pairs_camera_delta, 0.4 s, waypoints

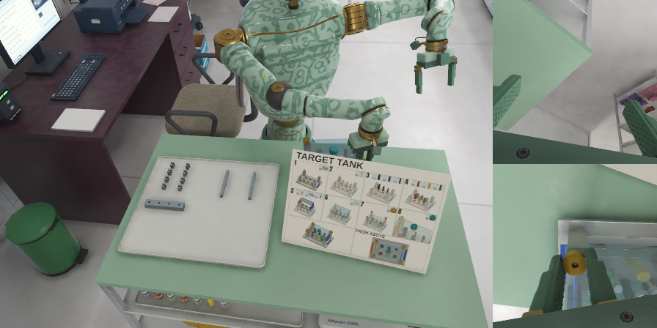R 382 -9 1260, 8 68 73, -97 22 -10, 22. L 639 -265 1310, 18 89 41, 96 -26 14, 110. Base. Camera 1056, -8 -68 -73

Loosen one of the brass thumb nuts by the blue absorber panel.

R: position x=+0 y=-1 z=+1 rotation rx=-3.9 ry=-32.6 rz=-34.9 grip=-22 | L: position x=+0 y=-1 z=+0 | base forward=+0 left=+0 turn_left=+0.0
